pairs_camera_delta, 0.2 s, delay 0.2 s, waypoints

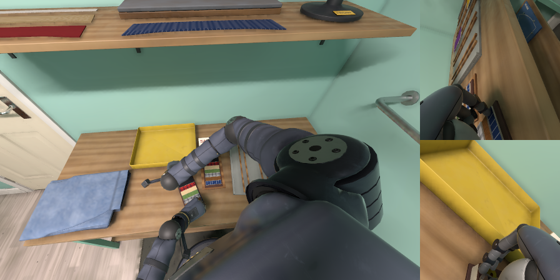R -175 179 812, 4 56 82, -19 -81 56, 2, tips 14 39 123, 22 50 122, 9 63 127, -10 43 55, -22 42 51. L -68 313 743, -18 16 97, -90 37 -23, 44, tips 10 -7 126, 14 -87 128, 7 -45 63, -10 -43 56, -22 -42 51. Base. Head -42 52. Camera 795, 0 -62 -79

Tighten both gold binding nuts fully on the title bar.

R: position x=+1 y=+1 z=-1 rotation rx=-0.1 ry=+0.3 rz=+0.3 grip=-2 thumb thumb_x=-2 thumb_y=+20 thumb_z=-9 index index_x=+0 index_y=-1 index_z=-1 middle middle_x=-4 middle_y=-20 middle_z=-10 ring ring_x=+0 ring_y=-1 ring_z=+1 little little_x=+1 little_y=-1 little_z=+1 | L: position x=-1 y=+6 z=+4 rotation rx=-0.8 ry=-0.5 rz=+0.1 grip=-14 thumb thumb_x=+5 thumb_y=-17 thumb_z=+0 index index_x=+2 index_y=+16 index_z=+0 middle middle_x=+0 middle_y=+0 middle_z=+0 ring ring_x=+1 ring_y=+2 ring_z=+2 little little_x=+1 little_y=+0 little_z=+1 | base forward=+0 left=+0 turn_left=+0.0
